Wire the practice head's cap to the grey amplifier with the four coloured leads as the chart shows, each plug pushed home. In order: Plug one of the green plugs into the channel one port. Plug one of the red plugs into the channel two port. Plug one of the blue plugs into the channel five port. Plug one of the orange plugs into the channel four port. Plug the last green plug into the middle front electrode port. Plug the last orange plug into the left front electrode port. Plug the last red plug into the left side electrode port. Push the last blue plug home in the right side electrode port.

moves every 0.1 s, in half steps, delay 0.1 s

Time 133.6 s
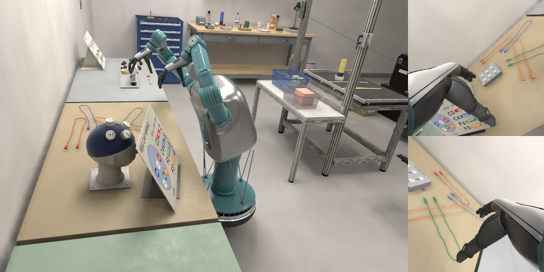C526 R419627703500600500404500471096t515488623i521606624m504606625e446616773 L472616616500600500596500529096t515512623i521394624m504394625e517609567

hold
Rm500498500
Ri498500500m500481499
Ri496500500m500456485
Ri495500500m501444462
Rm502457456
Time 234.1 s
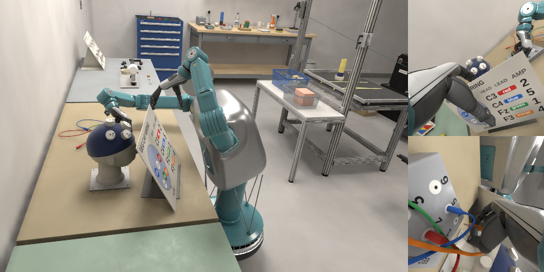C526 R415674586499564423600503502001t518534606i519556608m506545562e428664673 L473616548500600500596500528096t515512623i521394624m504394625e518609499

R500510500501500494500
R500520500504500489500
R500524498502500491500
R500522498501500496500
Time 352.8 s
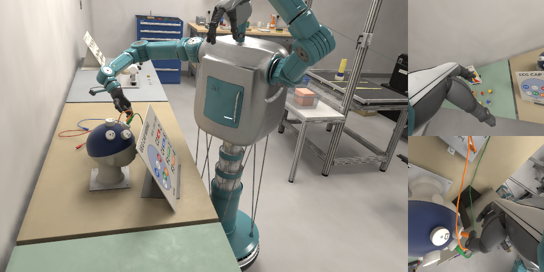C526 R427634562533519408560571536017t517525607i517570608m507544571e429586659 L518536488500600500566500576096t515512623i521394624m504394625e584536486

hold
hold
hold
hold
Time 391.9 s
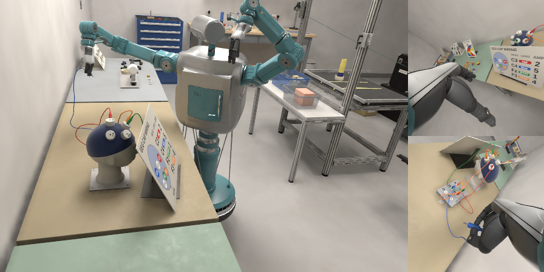C526 R366616636472594520533529410001t518534607i518556608m507545563e389591708 L538569580500600500531500595096t515512623i521394624m504394625e602567598

R526492485511472511500
R527496483511472511500
R527500481509472510500
R524502484508476508500
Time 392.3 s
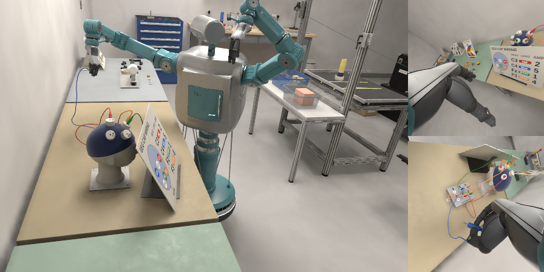C526 R370615633461590520546538420001t518534607i518556608m507545563e390586705 L538569580500600500531500595096t515512623i521394624m504394625e602567598

R517504490505482504500
R509502495
hold
R500500500500500500500
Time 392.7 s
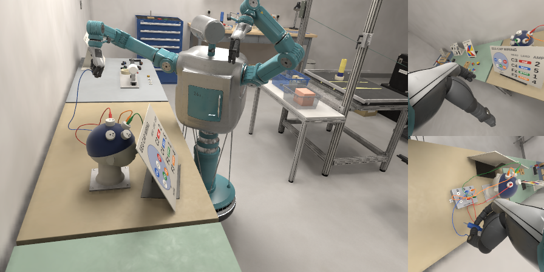C526 R373616630457588519554542427001t518534607i518556608m507545563e390583703 L538569580500600500531500595096t515512623i521394624m504394625e602567598

hold
hold
hold
hold
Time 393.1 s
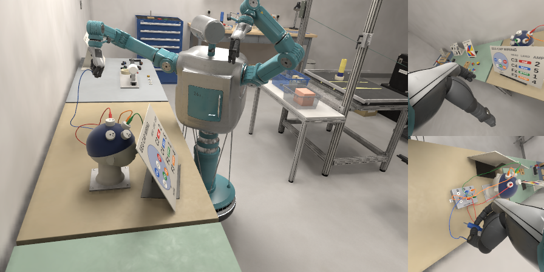C526 R373616630456588519554542427001t518534607i518556608m507545563e390583703 L538569580500600500531500595096t515512623i521394624m504394625e602567598

hold
hold
B503502501
B510505503
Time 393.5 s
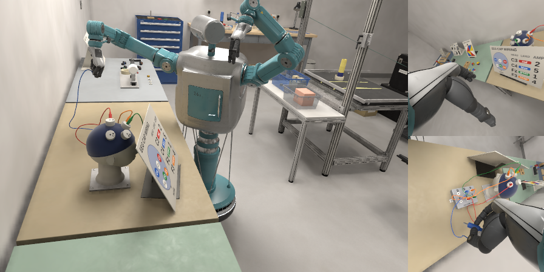C526 R373616630457588519554542427001t518534607i518556608m507545563e390583703 L538569580500600500531500595096t515512623i521394624m504394625e602567598

B519509505
R500500494502500501500 B527514507
B534518509
B541522512
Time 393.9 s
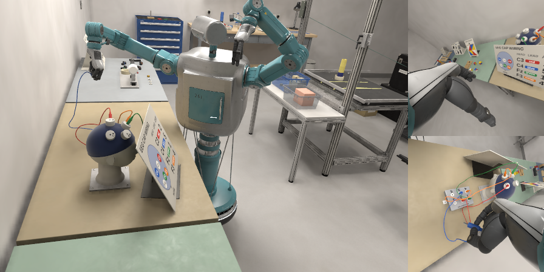C526 R376616617456588518555542428001t518534607i518556608m507545563e392583693 L542569570500600500530500596096t515512623i521394624m504394625e605567591

B547525513
B552527514
B555529516
R500500500 B557531517
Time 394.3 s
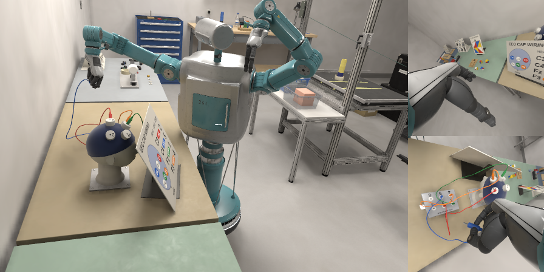C526 R385616582455588516558542431001t518534607i518556608m507545563e398582656 L553569543500600500525500597096t515512623i521394624m504394625e616567565

B558531516
B558531516
B557530516
B554529516
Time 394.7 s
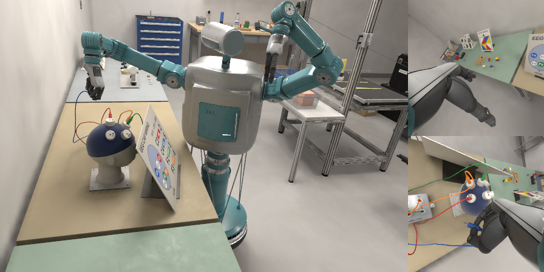C526 R395616550454588514561543433001t518534607i518556608m507545563e403582629 L565569518500600500520500598096t515512623i521394624m504394625e625567547

B550527514
B545524513
B539520511
B533517509
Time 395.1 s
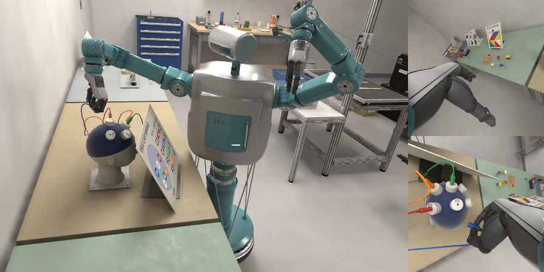C526 R406616520454588512564543436001t518534607i519556608m507545563e411582598 L577569496500600501516500599096t515512623i521394624m504394625e636567526

B525513507
B517509505
B508504503
hold
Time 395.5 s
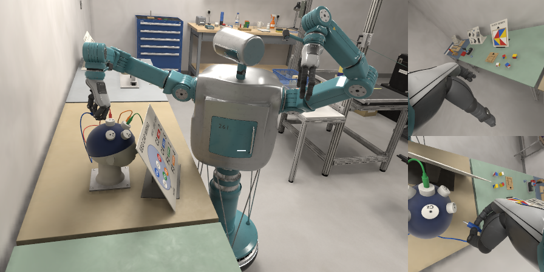C526 R412616506454588511565543437001t519534607i519556608m507545563e416582581 L583569485500600501514499599096t515512623i521394624m504394625e643567515

hold
hold
hold
hold
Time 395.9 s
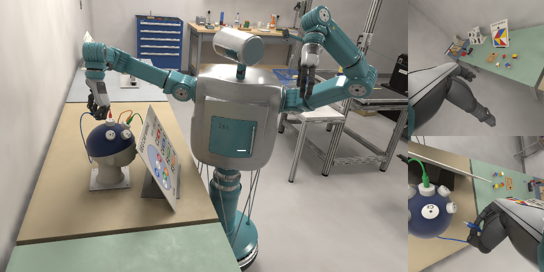C526 R411616507454588511565542437001t519534607i519556608m507545563e416582581 L583569486500600500514500599096t515512623i521394624m504394625e643567515

hold
hold
hold
hold
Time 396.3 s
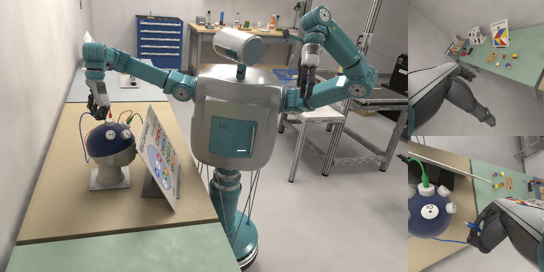C526 R411616507454588511565542437001t519534607i519556608m507545563e416582581 L583569486500600500514500599096t515512623i521394624m504394625e643567515

hold
R508502495502494501500
R517506492504486505500
R525510490506478506500
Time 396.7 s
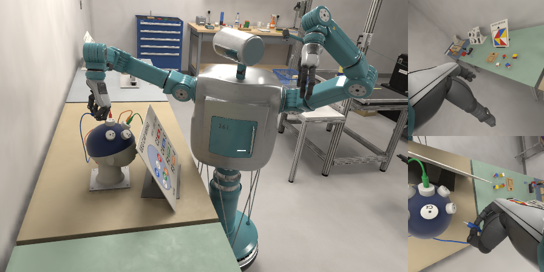C526 R413616506452587510568544441001t519534607i519556608m507545563e416581580 L583569486500600500514500599096t515512623i521394624m504394625e643567515

R529514488506474506500
R530518486506472506500
R532522487506472506500
R531526489504474505500
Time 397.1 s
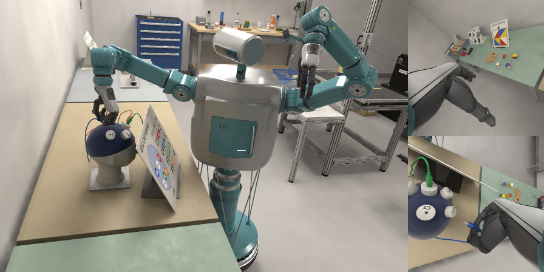C526 R418619503447585505575549456001t519534607i519556608m507545563e417579578 L583569486500600500514500599096t515512623i521394624m504394625e643567515

R530530491504474505500
R527534496505476503500
R523534501503480502500
R512528508502488501500
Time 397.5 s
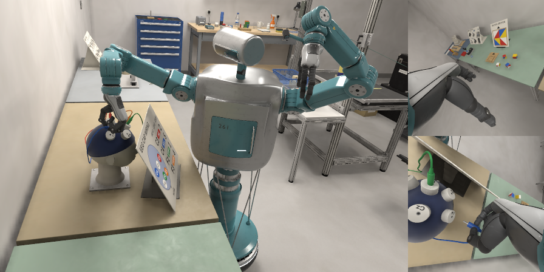C526 R425627501444583497580554473001t519534607i519556608m507545563e418579575 L583569486500600500514500599096t515512623i521394624m504394625e643567515

R502518511
R499508509
hold
hold
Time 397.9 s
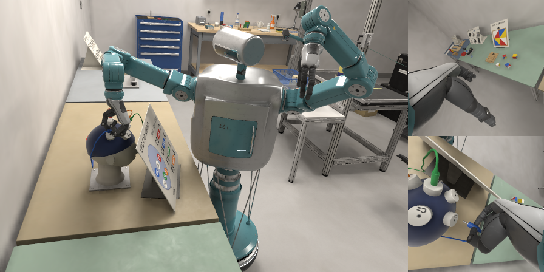C526 R425629503444583496581554475001t519534607i519556608m507545563e417581576 L583569486500600500514500599096t515512623i521394624m504394625e643567515

hold
hold
R501500503492490505500
R501500506482482510500
R503500507475478513500
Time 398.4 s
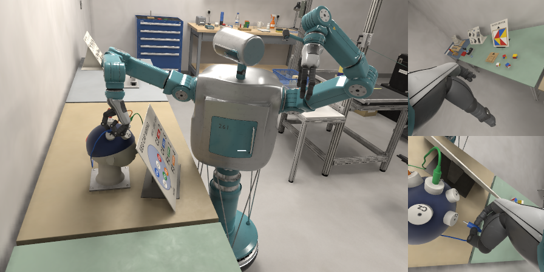C526 R425629503442581490580555477001t519534607i519556608m507545563e416582577 L583569486500600500514500599096t515512623i521394624m504394625e643567515

R501500506478480512500
R502500501487488509500
hold
hold
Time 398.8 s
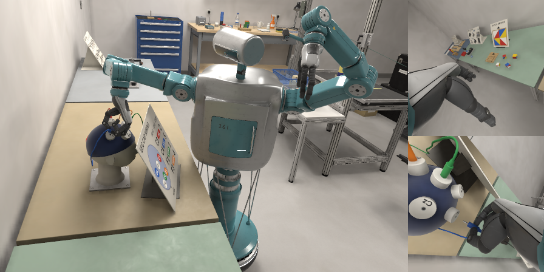C526 R426629503438574473579558478001t519534607i519556608m507545563e413590583 L583569486500600500514500599096t515512623i521394624m504394625e643567515

hold
hold
R498506511494500498500
R495512518491498496500
R495514518492498497500
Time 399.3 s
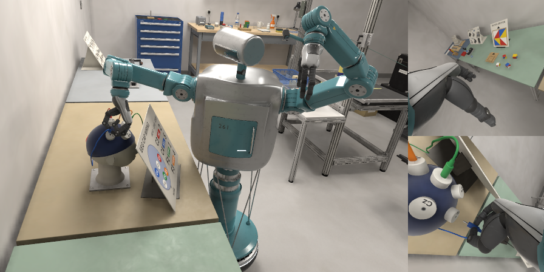C526 R426629504439574472579557478001t519534607i519556608m507545563e413593584 L583569486500600500514500599096t515512623i521394624m504394625e643567515

R497514515496500500500
R499512513
R498508511
R498504506
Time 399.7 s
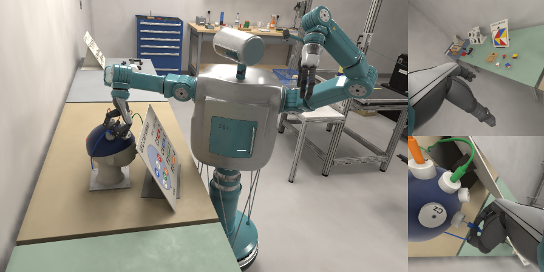C526 R425632507440573468580555476001t519534607i519556608m507545563e412605588 L583569486500600500514500599096t515512623i521394624m504394625e643567515

R499502502
hold
hold
hold
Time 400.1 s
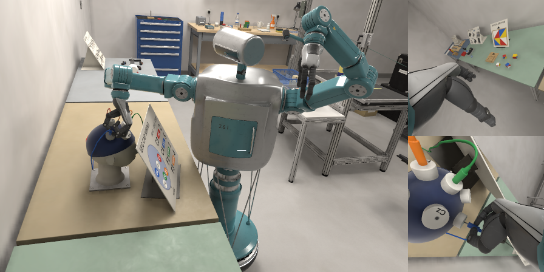C526 R425633508440573469580555476001t519534607i519556608m507545563e412605588 L583569486500600500514500599096t515512623i521394624m504394625e643567515

R498502503504504498500t500507497i501494496
R497504505505506496500t501508497i502493496
R497504505502504497500t501509496i502492495
R497504508t501511495i502490494
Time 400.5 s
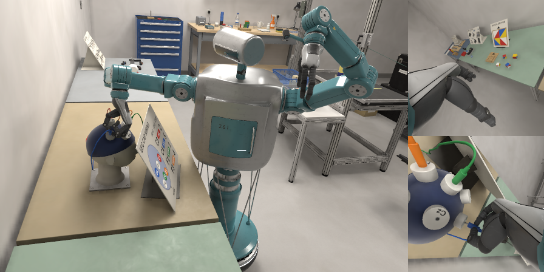C526 R424633508440575471580555475001t518534607i519556608m507545563e412604588 L583569486500600500514500599096t515512623i521394624m504394625e643567515

R497504508t502512494i502488493
R497504505498500499500t503514493i502487492
Rt503515492i503486491
R499502502500500500500t503517491i503484490
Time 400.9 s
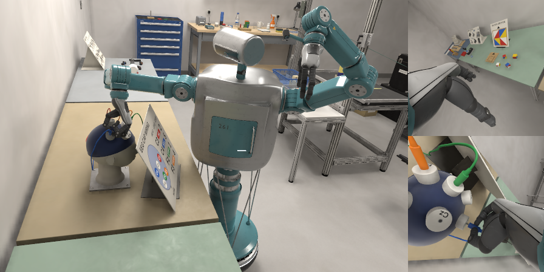C526 R424634509441575471580554474001t517534607i518556608m507545563e412607588 L583569486500600500514500599096t515512623i521394624m504394625e643567515

hold
Ri503484489
hold
hold
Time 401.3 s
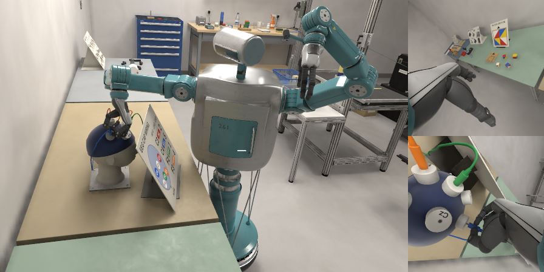C526 R424634509441575472580553474001t517535607i519556608m507545563e412607588 L583569486500600500514500599096t515512623i521394624m504394625e643567515

hold
R498502503512504500500
R497504505522506500500
R497506508
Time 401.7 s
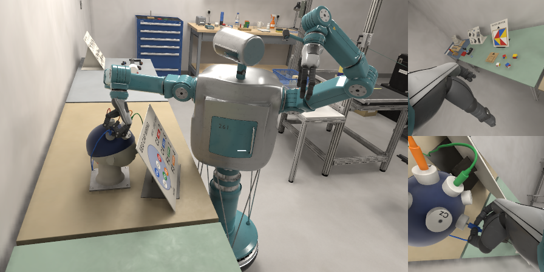C526 R424634509440576474580554475001t517535607i519557608m507545563e412604588 L583569486500600500514500599096t515512623i521394624m504394625e643567515

R495508511
R494508513
R493510515
R493510515
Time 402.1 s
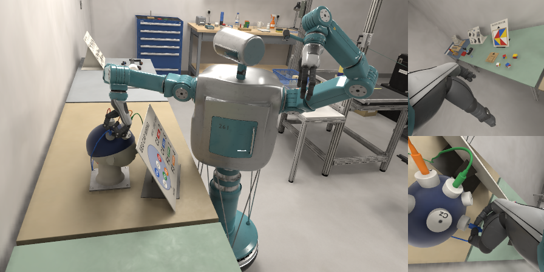C526 R424634510440578480580555477001t516535607i519557608m507545563e412601587 L583569486500600500514500599096t515512623i521394624m504394625e643567515

R493508515500500500500
R496508514
R496506514500500500500
hold
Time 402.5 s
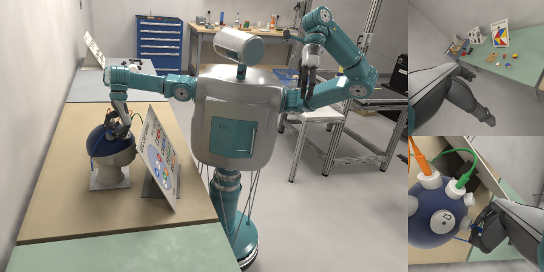C526 R424635511440578479580555476001t516535607i519557609m507545563e412605588 L583569486500600501514500599096t515512623i521394624m504394625e643567515

R497504512500500500500t506516490
R497502505
R498500499504500500500
R498498499
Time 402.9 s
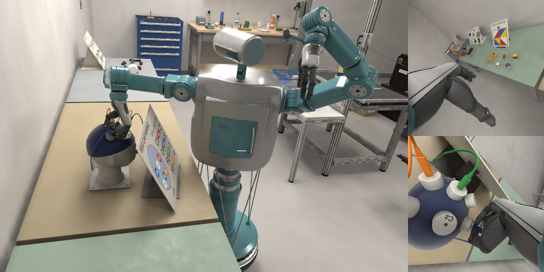C526 R424635512441578480580555476001t517535607i519557609m507545563e412603588 L583569486500600500514500599096t515512623i521394624m504394625e643567515

hold
hold
hold
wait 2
R499500502t503513493i502487491
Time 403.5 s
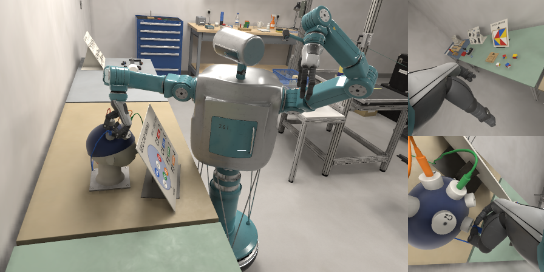C526 R424635512440578481580555477001t518535607i519557609m507545563e412603587 L583569486500600500514500599096t515512623i521394624m504394625e643567515

Rt501504498i501495498
Rt500499500i499500500
R500500504501500498500t499498500i498501500
Rt500497500i499503500
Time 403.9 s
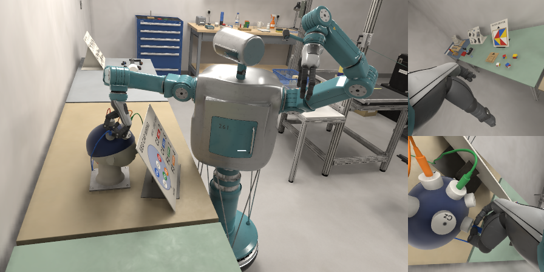C526 R424636512441578481580555477002t518534607i519558609m507545563e412603587 L583569486500600500514500599096t515512623i521394624m504394625e643567515

Rt500497500i500503500
Rt500496500i500506499m500500501
Rt500498500i499504500m500499505
Ri499502500m500498507
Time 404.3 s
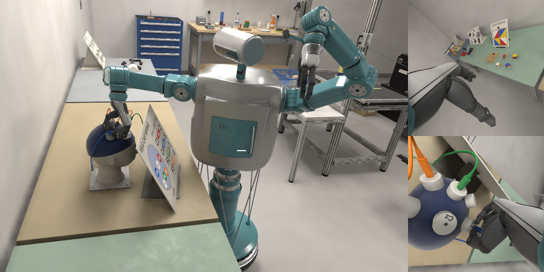C526 R424635512441579481580555477008t518531607i518563608m507545564e412603587 L583569486500600500514500599096t515512623i521394624m504394625e643567515

Ri499500500m500498508
R499500497m499500506
R500498493m499501504
R499496487m500500502
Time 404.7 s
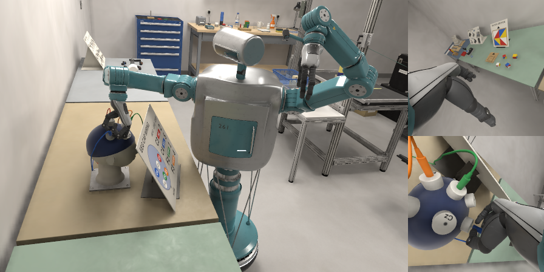C526 R424635512441579481580555477007t518530607i518563608m506543572e412603587 L583569486500600500514500599096t515512623i521394624m504394625e643567515

R497496486m500500502
R499496487
R500498493
hold
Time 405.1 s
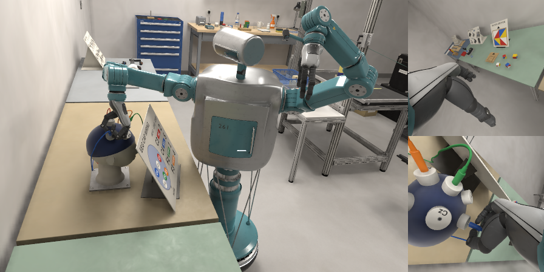C526 R423635509441579481580555477007t518530607i518563608m506543574e412597586 L583569486500600500514500599096t515512623i521394624m504394625e643567515

hold
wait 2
R499500497
Rt500503499i501496499
Rt500505499i501494499
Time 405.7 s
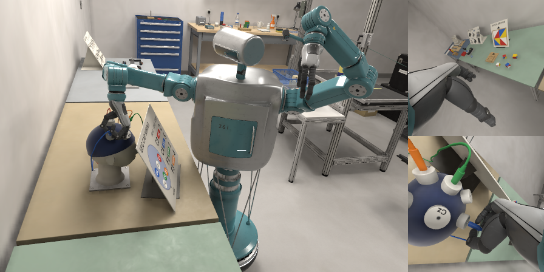C526 R423635508441578481580555477007t518531607i518563608m506543574e412597586 L583569486500600500514500599096t515512623i521394624m504394625e643567515

hold
Rt500503500i500495500
Rt500500499i500498499
Rt501506496i502493496m500500498
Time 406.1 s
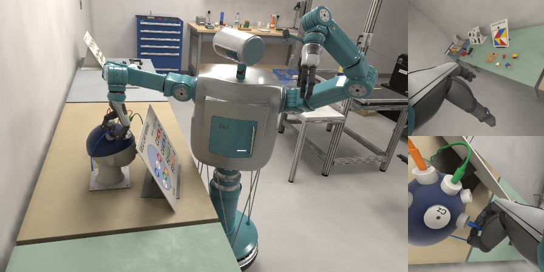C526 R423635508441578481580555477001t518534607i518558608m506543574e412597586 L583569486500600500514500599096t515512623i521394624m504394625e643567515

Rt502512493i503488492m500500497
Rt502514492i503487491m500500497
Rt501515492i501485491m500500497
Rt501514493m500500497
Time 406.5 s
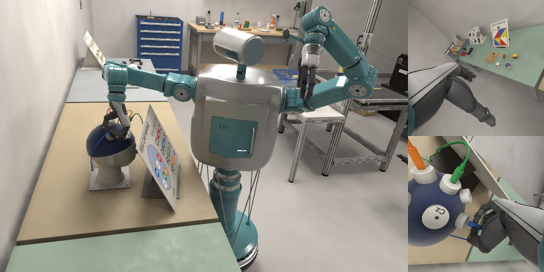C526 R423635508441579481580555477000t518536605i521557607m506543571e412597586 L583569486500600500514500599096t515512623i521394624m504394625e643567515

Rm500500497
Rm500500497
hold
Rm500500497
hold
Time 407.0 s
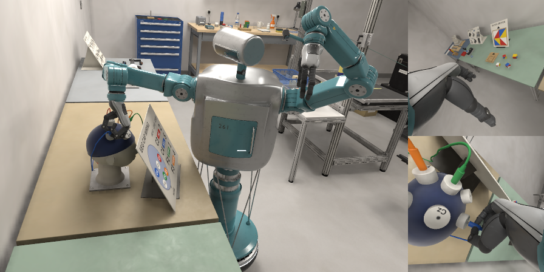C526 R423635509441579481580555477000t518536605i519557607m506543567e412597586 L583569486500600500514500599096t515512623i521394624m504394625e643567515

Rm500500497
hold
hold
R500500504496498500500m500501499
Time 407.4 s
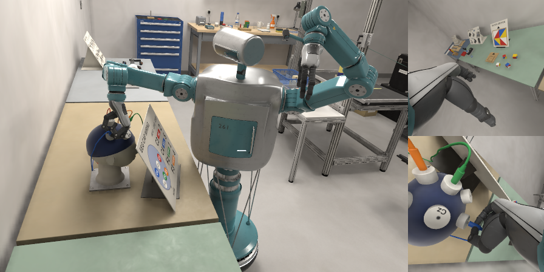C526 R423635509441579481580555477000t518536605i519557607m506543564e412597586 L583569486500600500514500599096t515512623i521394624m504394625e643567515

R498502506492498497500
R497504508
R498506511498500499500
R497508512
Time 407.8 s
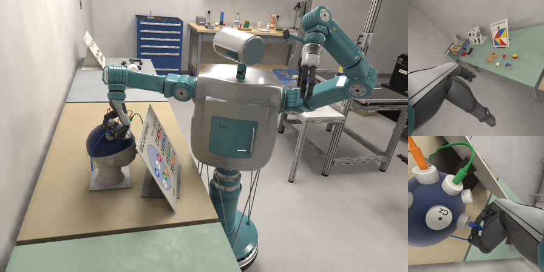C526 R423635509442578477581553475000t517536605i519557608m506544563e412603587 L583569486500600500514500599096t515512623i521394624m504394625e643567515

R494510513500500500500
R493512515
R495512516
R495512516
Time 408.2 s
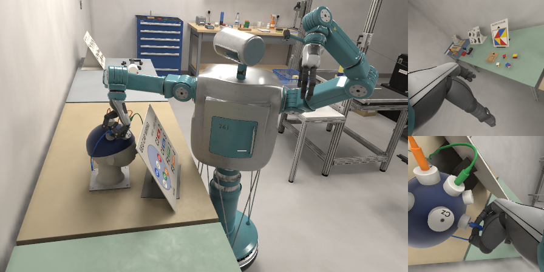C526 R423635510442578476581552474000t516536605i518557608m506544563e412606588 L583569486500600501514500599096t515512623i521394624m504394625e643567515

R495510516500500500500
R495510516
R495510516
R496508509
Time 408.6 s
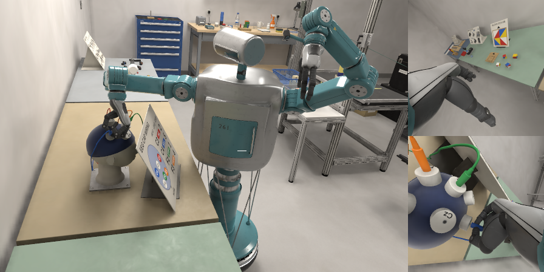C526 R423635511442578476581552473000t515537605i518558608m506544563e412609589 L583569486500600501514499599096t515512623i521394624m504394625e643567515

R496504502504500500500
R497504501
hold
hold
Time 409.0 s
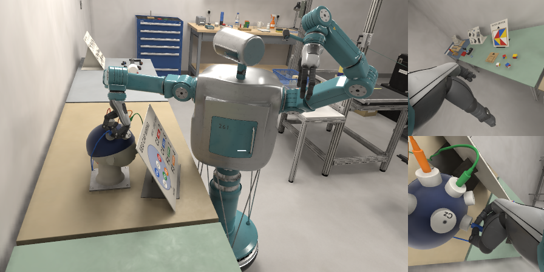C526 R423635510442578477581552474000t516536605i518557608m506544563e411606588 L583569486500600500514500599096t515512623i521394624m504394625e643567515

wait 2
R498502503
R499500502t503510495i503488493
R499500502500500500500t501504498i501496498
Rt499499500i498500500
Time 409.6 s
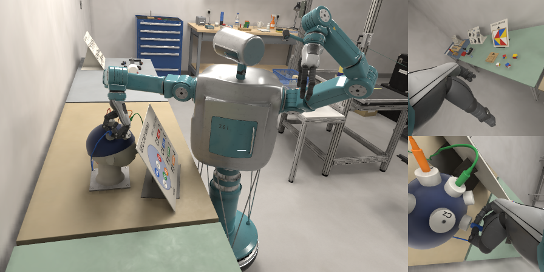C526 R423635510442578477581552474000t517536605i524558609m506544563e412606588 L583569486500600500514500599096t515512623i521394624m504394625e643567515

Rt499499500i495501499
Rt500497501i498502499
Rt500497500i499502499
Rt500496501i499503500
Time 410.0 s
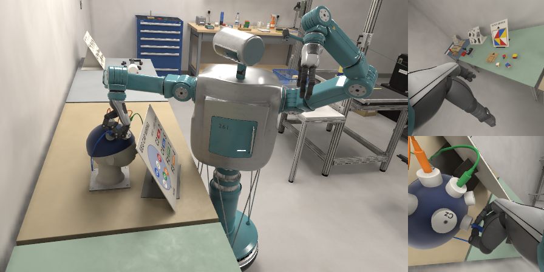C526 R423635511442578477581552474003t516534605i518560608m506544563e411606588 L583569486500600500514500599096t515512623i521394624m504394625e643567515

Rt500498500
R501500498t501499500i500502500m500499504
R502500497t501500500m500499507
R503498492m500499507
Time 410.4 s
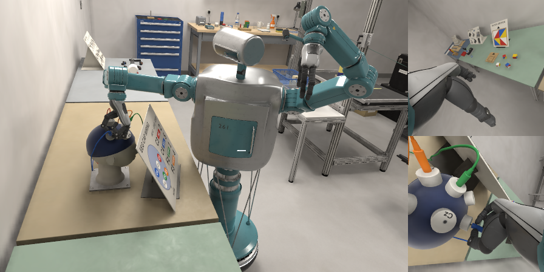C526 R423635510442578477581552474006t516532606i518563608m506543567e412606588 L583569486500600500514500599096t515512623i521394624m504394625e643567515

R501496491t501500501m500500506
R501496491m500500505
R502498494
hold
